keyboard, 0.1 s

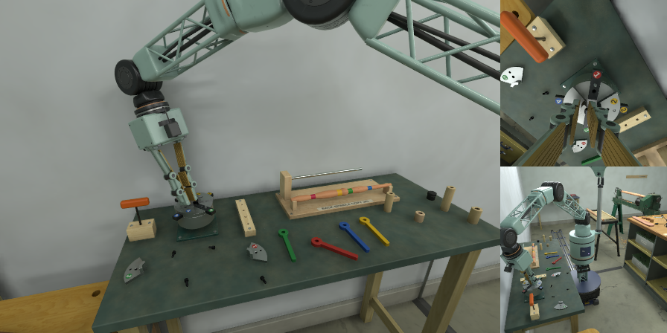R -198 348 604, 26 95 -17, 55 0 84, 16. Base. Camera 1325, -2 40 92, 100 4 0

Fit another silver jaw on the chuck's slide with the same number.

> a2 r5 s5 i1 e2 j2 z8
